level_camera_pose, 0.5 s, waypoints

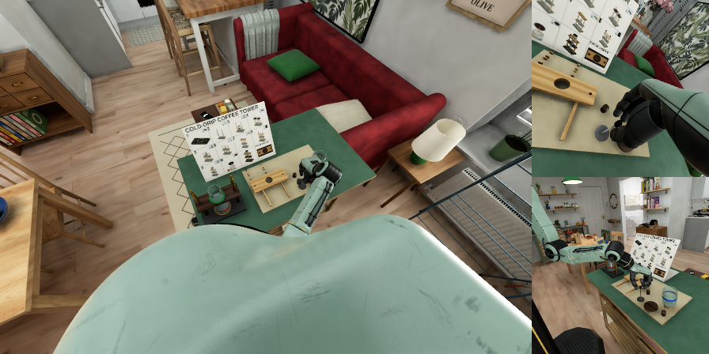R 190 849 496, 0 100 0, -13 0 99, 24, tips 19 35 149, 31 78 150, 9 77 150, -13 48 80. Camera 953, 0 86 50, 100 0 0
R547712374500600500487500599024t500500500i500500500m500500500r500500500

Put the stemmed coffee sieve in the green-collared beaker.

R547712374500600500487500599010t500507500i500492500m500491500r499500500
